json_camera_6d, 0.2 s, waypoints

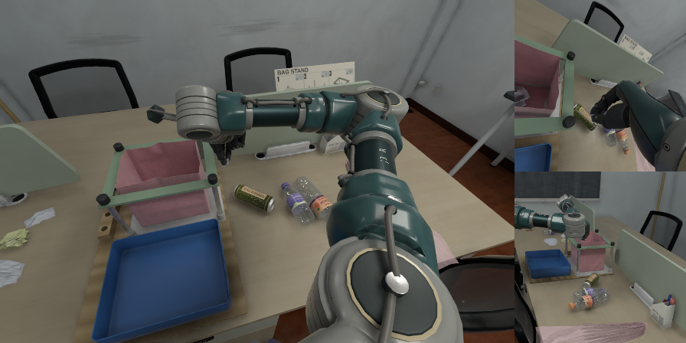R -85 -38 575, 1 68 73, 25 -71 66, 0, tips 15 37 126, 24 47 125, 8 49 126, -10 43 56, -22 42 51. Base. Head -50 45. Camera 1403, 0 -70 -71
{"arm": {"position": [-0.085, -0.038, 0.575], "rotation": [-0.969, -0.175, 0.174, 0.246, -0.710, 0.660], "gripper": 0.000, "thumb": [0.015, 0.037, 0.126], "index": [0.024, 0.047, 0.125], "middle": [0.008, 0.049, 0.126], "ring": [-0.010, 0.043, 0.056], "little": [-0.022, 0.042, 0.051]}, "base": [0.000, 0.000, 0.000], "head": [-0.870, 0.785]}

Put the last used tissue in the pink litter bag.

{"arm": {"position": [-0.134, -0.049, 0.583], "rotation": [-0.987, -0.115, 0.113, 0.161, -0.727, 0.667], "gripper": 0.000, "thumb": [0.017, 0.061, 0.117], "index": [0.021, 0.039, 0.121], "middle": [0.006, 0.038, 0.120], "ring": [-0.010, 0.042, 0.056], "little": [-0.021, 0.041, 0.051]}, "base": [0.000, 0.000, 0.000], "head": [-0.869, 0.786]}
